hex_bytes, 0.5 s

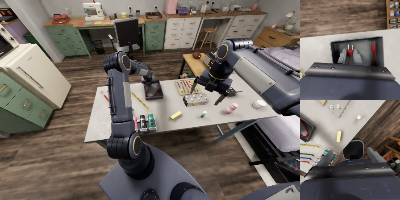R 261 382 318, 0 100 0, 80 0 -60, 110. L -7 653 683, 7 93 36, 100 -5 -6, 21. Camera 1477, 0 79 61, 100 0 0

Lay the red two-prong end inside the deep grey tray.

800800800800800800000800800800800800800A58
